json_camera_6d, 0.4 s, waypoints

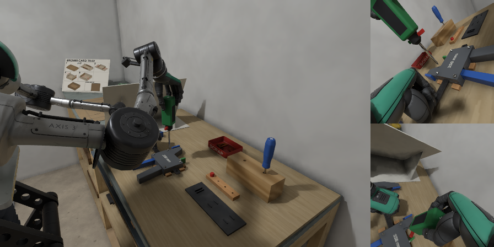R -68 -71 805, 8 92 38, 42 -38 83, 36, tips 15 20 124, 22 70 126, 4 71 125, -13 68 121, -27 66 109. L -134 100 937, 27 89 36, -96 21 20, 0, tips 21 -44 80, 17 -51 125, 7 -43 74, -10 -40 66, -23 -38 59. Base. Camera 508, 0 -92 -40
{"right": {"position": [-0.068, -0.071, 0.805], "rotation": [-0.906, -0.096, 0.413, 0.417, -0.380, 0.826], "gripper": 0.036, "thumb": [0.015, 0.020, 0.124], "index": [0.022, 0.070, 0.126], "middle": [0.004, 0.071, 0.125], "ring": [-0.013, 0.068, 0.121], "little": [-0.027, 0.066, 0.109]}, "left": {"position": [-0.134, 0.100, 0.937], "rotation": [-0.099, 0.401, -0.911, -0.957, 0.211, 0.197], "gripper": 0.000, "thumb": [0.021, -0.044, 0.080], "index": [0.017, -0.051, 0.125], "middle": [0.007, -0.043, 0.074], "ring": [-0.010, -0.040, 0.066], "little": [-0.023, -0.038, 0.059]}, "base": [0.000, 0.000, 0.000]}

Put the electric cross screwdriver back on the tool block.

{"right": {"position": [-0.033, -0.047, 0.760], "rotation": [-0.888, -0.111, 0.447, 0.455, -0.365, 0.812], "gripper": 0.021, "thumb": [0.014, 0.056, 0.112], "index": [0.020, 0.051, 0.120], "middle": [0.004, 0.059, 0.122], "ring": [-0.011, 0.061, 0.119], "little": [-0.027, 0.066, 0.109]}, "left": {"position": [-0.134, 0.106, 0.940], "rotation": [-0.098, 0.401, -0.911, -0.961, 0.200, 0.191], "gripper": 0.000, "thumb": [0.021, -0.044, 0.081], "index": [0.016, -0.057, 0.126], "middle": [0.007, -0.043, 0.074], "ring": [-0.010, -0.040, 0.066], "little": [-0.023, -0.038, 0.059]}, "base": [0.000, 0.000, 0.000]}
